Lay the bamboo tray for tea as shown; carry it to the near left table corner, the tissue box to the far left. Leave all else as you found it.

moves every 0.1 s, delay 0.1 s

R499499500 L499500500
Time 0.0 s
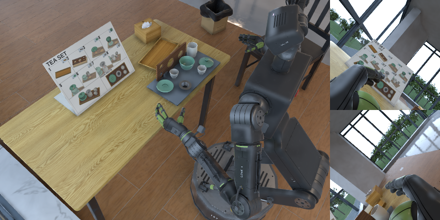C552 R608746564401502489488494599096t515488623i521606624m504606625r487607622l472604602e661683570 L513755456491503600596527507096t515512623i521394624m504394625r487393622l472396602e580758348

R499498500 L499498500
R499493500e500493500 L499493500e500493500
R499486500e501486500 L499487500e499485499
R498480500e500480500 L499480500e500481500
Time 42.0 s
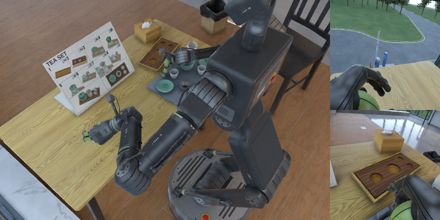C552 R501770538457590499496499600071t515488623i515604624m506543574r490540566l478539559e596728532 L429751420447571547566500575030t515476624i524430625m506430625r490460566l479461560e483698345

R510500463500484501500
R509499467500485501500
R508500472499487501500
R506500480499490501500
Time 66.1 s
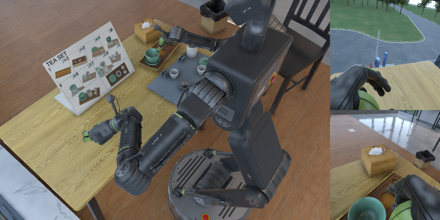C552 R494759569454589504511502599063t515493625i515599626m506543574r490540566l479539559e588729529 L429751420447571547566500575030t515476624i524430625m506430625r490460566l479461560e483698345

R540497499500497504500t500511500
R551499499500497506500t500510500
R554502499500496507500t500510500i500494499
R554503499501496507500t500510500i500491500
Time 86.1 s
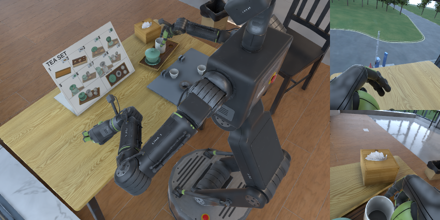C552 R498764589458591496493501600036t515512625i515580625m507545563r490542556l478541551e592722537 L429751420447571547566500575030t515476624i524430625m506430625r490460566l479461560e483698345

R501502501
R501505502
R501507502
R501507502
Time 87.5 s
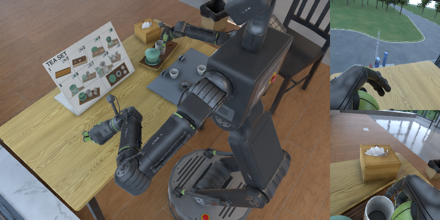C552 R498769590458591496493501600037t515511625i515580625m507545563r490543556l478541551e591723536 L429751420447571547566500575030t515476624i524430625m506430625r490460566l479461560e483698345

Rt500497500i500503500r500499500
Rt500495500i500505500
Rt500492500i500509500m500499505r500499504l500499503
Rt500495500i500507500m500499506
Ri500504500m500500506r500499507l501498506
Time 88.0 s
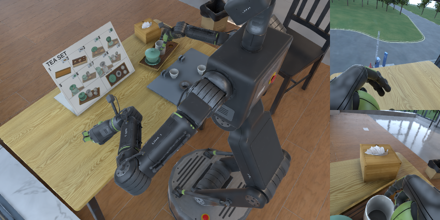C552 R498770590458591496493501600047t515505625i515588626m507544565r491541558l478541552e591723536 L429751420447571547566500575030t515476624i524430625m506430625r490460566l479461560e483698345

Rm500500506l501499503
Rm500500505r500499503
Rm499499504r500500502l500500502
Rr500500502
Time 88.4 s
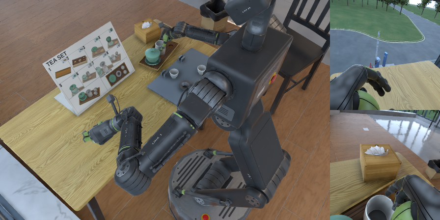C552 R498770590458591496493501600049t515504625i515590626m507544572r491540563l479539556e591723536 L429751420447571547566500575030t515476624i524430625m506430625r490460566l479461560e483698345

Rm500500501
Rm500500501r499500502l500500502
hold
R501497500r500500501
R501494500
R503488499
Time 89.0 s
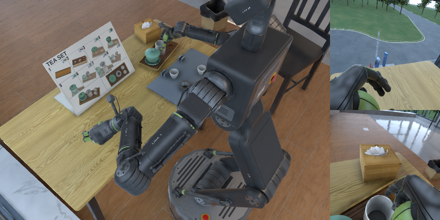C552 R498769590458591496493501600048t515504625i515590626m506543574r490540566l478539559e591723536 L429751420447571547566500575030t515476624i524430625m506430625r490460566l479461560e483698345

R505481499
R508477496501498500500
R510478491500495500500
R510484490500495500500e516495507
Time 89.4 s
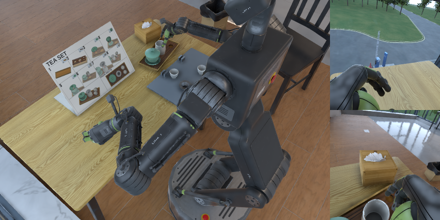C552 R500761589458591496490500600048t515504625i515590626m506543574r490540566l478539559e594722538 L429751420447571547566500575030t515476624i524430625m506430625r490460566l479461560e483698345

R505492494500497500500
hold
hold
hold
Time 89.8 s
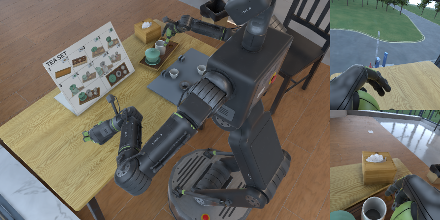C552 R502759587459591495487500599048t515504625i515590626m506543574r490540566l478539559e598721539 L429751420447571547566500575030t515476624i524430625m506430625r490460566l479461560e483698345

R508499486500493500500t500495500i500505500
R515500471500486500500
R518503464500482500500
R517505464500482500500
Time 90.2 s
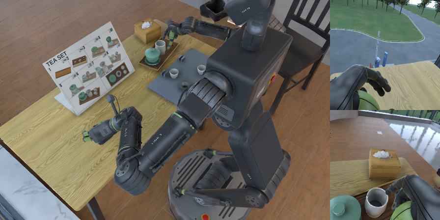C552 R506759578460591489473500596055t515499625i515594626m506543574r490540566l478539559e605721540 L429751420447571547566500575030t515476624i524430625m506430625r490460566l479461560e483698345

R517507463500482500500
R517507463500481499500
R517507462500481499500
R516506462500481500500e524486503
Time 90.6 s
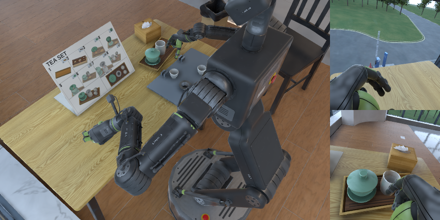C552 R514762562466592480447499585056t515499625i515595626m506543574r490540566l478539559e618719540 L429751420447571547566500575030t515476624i524430625m506430625r490460566l479461560e483698345

R516507463500481500500
R517507463500481500500
R517507462500481500500
R517506462500481499500
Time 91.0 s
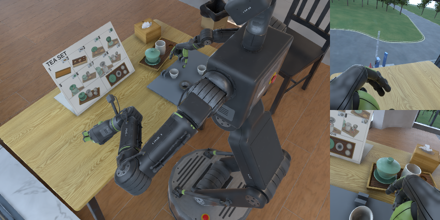C552 R521766545473592472425499567056t515499625i515595626m506543574r490540566l478539559e628713541 L429751420447571547566500575030t515476624i524430625m506430625r490460566l479461560e483698345

R516506463500482499500
R516506463500482500500
R514506467500483500500
R512505472501486500500
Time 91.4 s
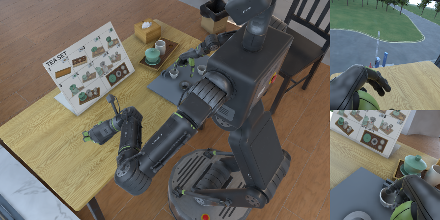C552 R529769529483593466410499544056t515499625i515595626m506543574r490540566l478539559e633709542 L429751420447571547566500575030t515476624i524430625m506430625r490460566l479461560e483698345

R509502479500490500500
R506501487500494499500
R503500495500497500500
R501500498
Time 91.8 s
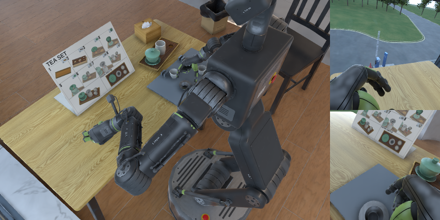C552 R532770522488593465405499531056t515499625i515595626m506543574r490540566l478539559e634707542 L429751420447571547566500575030t515476624i524430625m506430625r490460566l479461560e483698345

hold
hold
R500503500
R500507499
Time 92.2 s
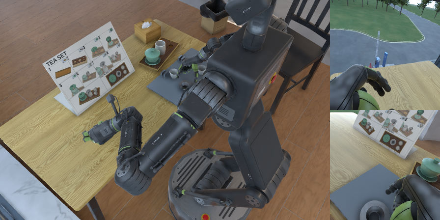C552 R532771522488593465405499531056t515499625i515595626m506543574r490540566l478539559e634707542 L429751420447571547566500575030t515476624i524430625m506430625r490460566l479461560e483698345

R500511498500500499500
R499514498
R499514498499500500500
R500512498
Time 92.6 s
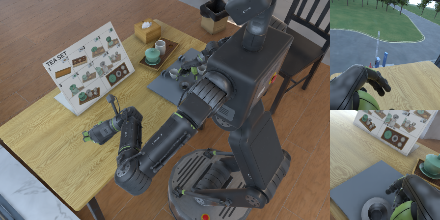C552 R532776521489593464405500531056t515499625i515595626m506543574r490540566l478539559e633710541 L429751420447571547566500575030t515476624i524430625m506430625r490460566l479461560e483698345

R500508499
R500504499
hold
R501500500
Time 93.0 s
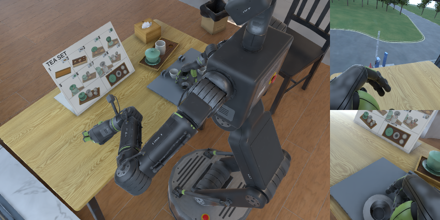C552 R531780520489593464405500531056t515499625i515595626m506543574r490540566l478539559e632712540 L429751420447571547566500575030t515476624i524430625m506430625r490460566l479461560e483698345

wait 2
Rt500504500i500496500
hold
Rt500504500i500496500
Rt500504500i500496500
Rt500504500i500496500
Rt500504500i500496500
Rt500504500i500496500
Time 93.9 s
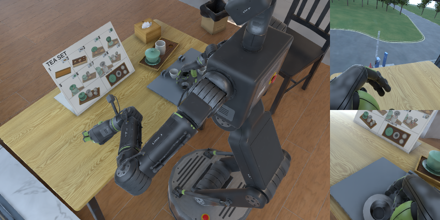C552 R531780520489593464405500531046t515505625i515588626m506543574r490540566l478539559e632712540 L429751420447571547566500575030t515476624i524430625m506430625r490460566l479461560e483698345

Ri500496500
Rt500503500i500501500
Ri500497500r500500499
Rt500507500i501492500m500500497r500500497l501500498
Rt500510500i501487500
Rm500500497r500500497l501501497
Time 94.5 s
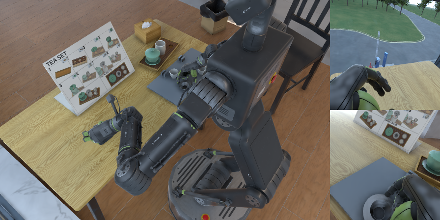C552 R531780520489593464405500531042t515508625i515585626m506544573r490540565l479539558e632712540 L429751420447571547566500575030t515476624i524430625m506430625r490460566l479461560e483698345

Rt501512499m500500497r500500497
Rm500500497r500500497l500500498
Rm500500497r500500497l500500498
Ri501489499m500500497r500500497l500500498
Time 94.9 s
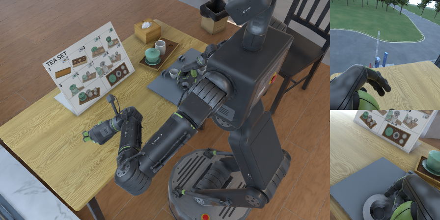C552 R531780520489593464405500531041t515508624i515584626m506544569r490540561l479540556e632712540 L429751420447571547566500575030t515476624i524430625m506430625r490460566l479461560e483698345

hold
Rm500500497r500501497l500501498
R501498500
R501496500m500500497l500501498
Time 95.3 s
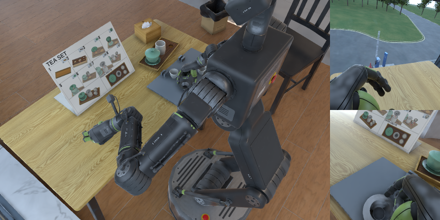C552 R531780520489593464405500531041t515508624i515584625m506544566r491541558l479541553e632712540 L429751420447571547566500575030t515476624i524430625m506430625r490460566l479461560e483698345

R500494500m500501498r499501499l500501498
R500490500
R500486501500501500500
R498481507500503500500m500501499r500501499
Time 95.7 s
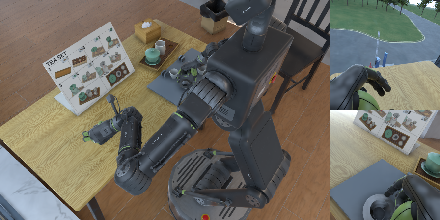C552 R531776521489593464405500531041t515508624i515584625m506544563r490542557l478542551e632711541 L429751420447571547566500575030t515476624i524430625m506430625r490460566l479461560e483698345

R494478514500506500500
R490478525500510500500
R487481532500513500500
R484485538500515499500
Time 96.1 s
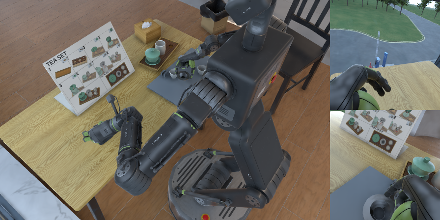C552 R528768529484593466409500542042t515508624i515584625m506545562r490542556l478542551e632708542 L429751420447571547566500575030t515476624i524430625m506430625r490460566l479461560e483698345

R482489541501517500500
R482492541501518500500
R482493541500518500500e482508502
R482493541500517500500
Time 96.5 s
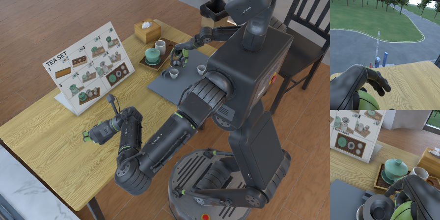C552 R519763546476593471423501564042t515508624i515584625m506545562r490542556l478542551e627711542 L429751420447571547566500575030t515476624i524430625m506430625r490460566l479461560e483698345

R483493541501517500500
R483493541501517500500
R482492541501517500500
R482492541501518500500
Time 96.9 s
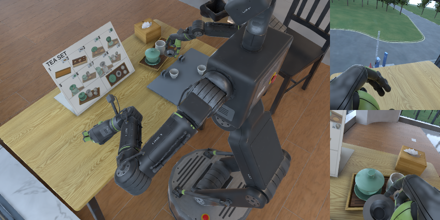C552 R510760565470593478442501582042t515508624i515584625m506545562r490542556l478542551e617715543 L429751420447571547566500575030t515476624i524430625m506430625r490460566l479461560e483698345

R482492540501518500500
R483493538501517500500
R484495535501515500500
R488499528501512500500
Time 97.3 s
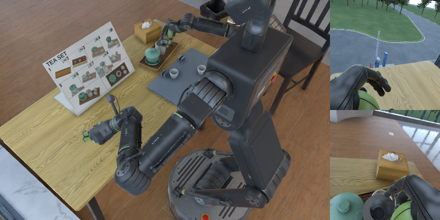C552 R502758583465593486465501594042t515508624i515584625m506545562r490542556l478542551e603717543 L429751420447571547566500575030t515476624i524430625m506430625r490460566l479461560e483698345

R492502519501508500500
R497503510501505500500
R499503504
R501502501
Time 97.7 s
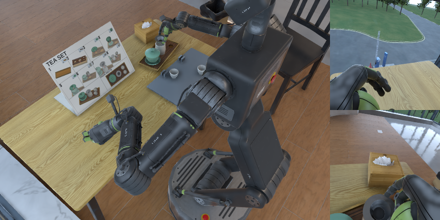C552 R498759590464593491476500597042t515508624i515584625m506545562r490542556l478542551e594717542 L429751420447571547566500575030t515476624i524430625m506430625r490460566l479461560e483698345

hold
hold
hold
R500501499500500501500t502511500r500501500
R500503499500500502500
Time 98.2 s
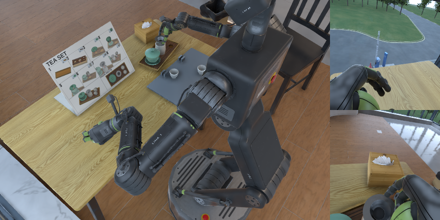C552 R498760590464593491476500597042t515508624i515584625m506545562r490542556l478542551e594718542 L429751420447571547566500575030t515476624i524430625m506430625r490460566l479461560e483698345

R501505499500500503500e503500500
R502507500e503501500
R502508500500500501500
R501507499
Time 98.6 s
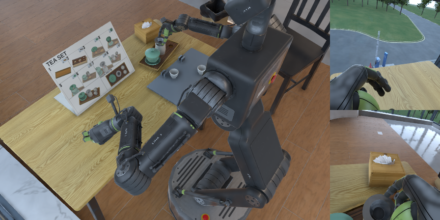C552 R498762590461592491476499597042t517508624i515584625m506545562r490543556l478542551e595718542 L429751420447571547566500575030t515476624i524430625m506430625r490460566l479461560e483698345

R500506500
R500506500
R501506499
R501505499
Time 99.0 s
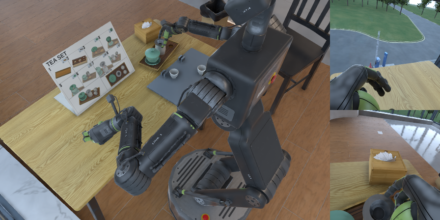C552 R498766590461592491476499597042t517508625i515584625m506545562r490543556l478542551e594719541 L429751420447571547566500575030t515476624i524430625m506430625r490460566l479461560e483698345

R501503500
R501502500
Rt499512499i500489499
hold
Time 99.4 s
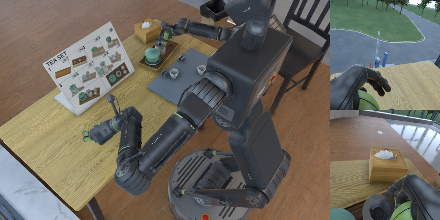C552 R498767590461591491476499597042t517508625i515584625m506545562r490543556l478542551e594720540 L429751420447571547566500575030t515476624i524430625m506430625r490460566l479461560e483698345

hold
Rt500506500i501495500
Rt501500500i501500500
Rt500498500i500502500
Rt500496500i500504500
Rt499491500i500509500m500499503r500499502l500499501
Rt499493500m500499506r500500504l501497503
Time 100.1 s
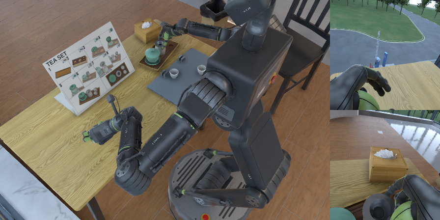C552 R498768590461592491476499597045t517506624i515587625m506545562r490543556l478542551e594720540 L429751420447571547566500575030t515476624i524430625m506430625r490460566l479461560e483698345

Rt499496500i500505500r500499504l500499504
Rm500500506r500497504l500499503
Rt499500500m500500506r500497504l500501504
Rm500499505r500498504l501499505
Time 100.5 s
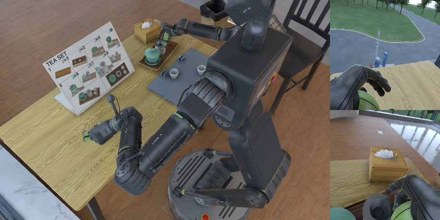C552 R498768590461592491476499597055t516500624i515594625m506544569r490541560l478540554e594720540 L429751420447571547566500575030t515476624i524430625m506430625r490460566l479461560e483698345

Rr500500502
Rr500500502
Rm500500501
R501497500r500501502
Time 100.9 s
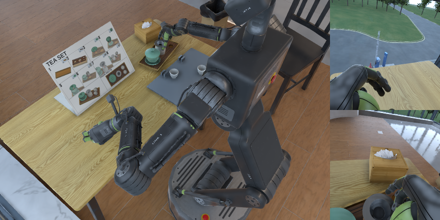C552 R498768590461592491476499597055t515500624i515594625m506543574r490539565l479539559e594720540 L429751420447571547566500575030t515476624i524430625m506430625r490460566l479461560e483698345

R502495500
R503489500
R504482500
R506478497500501501500
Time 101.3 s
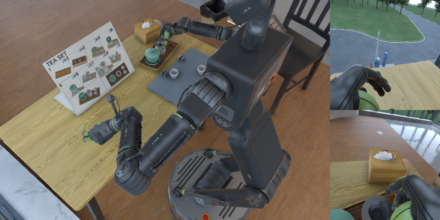C552 R499765590461592491476499597055t515500624i515594625m506543574r490540566l479539559e595719540 L429751420447571547566500575030t515476624i524430625m506430625r490460566l479461560e483698345

R509477491500503502500
R509483490
R505492494499501501500
hold
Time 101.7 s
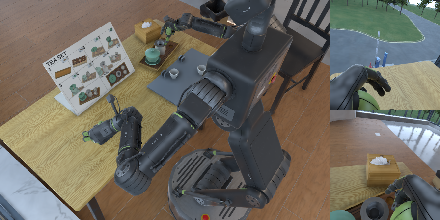C552 R502757587459591492478498598055t515500624i515594625m506543574r490540566l479539559e599719541 L429751420447571547566500575030t515476624i524430625m506430625r490460566l479461560e483698345

hold
hold
R508500483500504503500t500505500i500494500
R515500465500509505500e522513487
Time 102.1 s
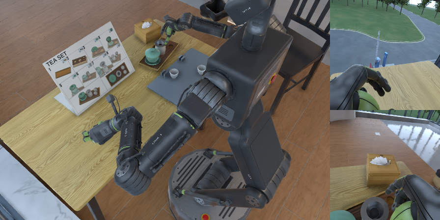C552 R502757587458590492480499598054t515500624i515594625m506543574r490540566l479539559e600719541 L429751420447571547566500575030t515476624i524430625m506430625r490460566l479461560e483698345

R518503456500511506500t500505500i500494500
R518507453500512507500t500505500i500495500
R518510452500512508500i500495500m500500499r500500499
R517510453500512508500t500508500i500491500m500500497r500500498l500500498
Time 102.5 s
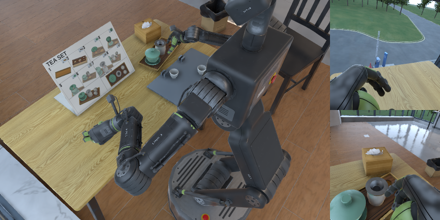C552 R509759568449586500496498600044t515506624i515586625m506543574r490540566l479539559e610726533 L430751420447571547566500575030t515476624i524430625m506430625r490460566l479461560e483698344

R517509453499512507500t500502500i500498500m501500500r499500500l500501500e515520467
R518509453499512507500i500502500m500500501r500500501l500500501e513517465
R516508457500511507500t500498500r500500501l500500501e511515465
R514507463500510506500e509513468
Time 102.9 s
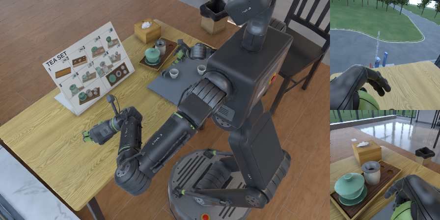C552 R517763548441580510514499599039t515509624i515584625m506543574r490540566l479539560e617735519 L429751420447571547566500575030t515476624i524430625m506430625r490460566l479461560e483698345

R510505474500507504500
R506503485500504503500
R503501493
hold
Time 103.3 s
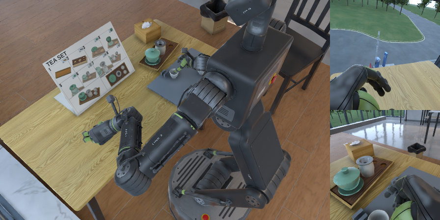C552 R521765538437576515523500597041t515509624i515585625m506543574r490540566l479539560e620739508 L429751420447571547566500575030t515476624i524430625m506430625r490460566l479461560e483698345

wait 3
R501500501
hold
R501500501
hold
hold
R500503499
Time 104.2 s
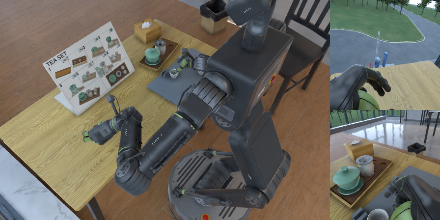C552 R521766538437576515523500597041t515509624i515585625m506543574r490540566l479539560e621739508 L429751420447571547566500575030t515476624i524430625m506430625r490460566l479461560e483698345

R499508498499500500500
R498513497
R497516497
R497516499
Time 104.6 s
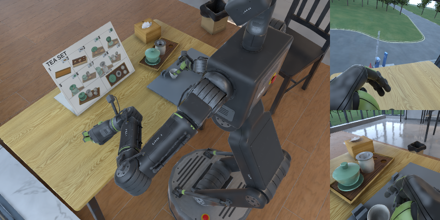C552 R520770537437577515523500597041t515509624i515585625m506543574r490540566l479539560e620740507 L429751420447571547566500575030t515476624i524430625m506430625r490460566l479461560e483698345

R498513500500501500500
R499508501
R499504501e498499503
R500502501
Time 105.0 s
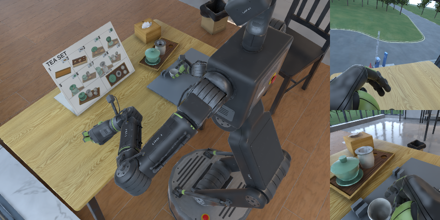C552 R519775537438577515524500597041t515509624i515585625m506543574r490540566l479539560e619741504 L429751420447571547566500575030t515476624i524430625m506430625r490460566l479461560e483698345

hold
hold
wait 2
Rt500505500i500494500
hold
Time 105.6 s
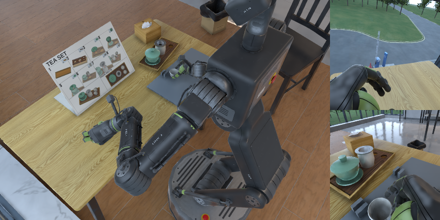C552 R518776537438577515524500597041t515509624i515585625m506543574r490540566l479539560e619741505 L429751420447571547566500575030t515476624i524430625m506430625r490460566l479461560e483698345

Rt500505500
Rt500504500i500495500
Rt500503500i500495500
Rt500503500
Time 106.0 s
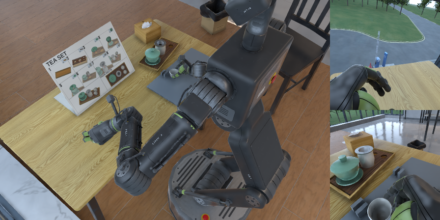C552 R518776537438577515524500597031t515515624i515578625m506543574r490540566l479539560e619741505 L429751420447571547566500575030t515476624i524430625m506430625r490460566l479461560e483698345

Rt500504500i500495500
Rt500502500i500498500
Rt500506499i500494499m500500498r500500498l500500499
Rt501511498i501489498m500500497r500500497l501500497
Rm500500497
Rt501512498i501488498m500500497r500500497l501501497
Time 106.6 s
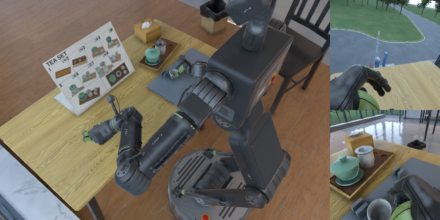C552 R518776537438577515524500597028t515516624i515575625m506544573r490540564l479539558e619741505 L429751420447571547566500575030t515476624i524430625m506430625r490460566l479461560e483698345

Rm500500497r500500497l501500498
Rm500500497l500500498
Rm500500497r500500497l500500498
hold
R501497500t500511499m500500497r500501497l500501498
R500493500
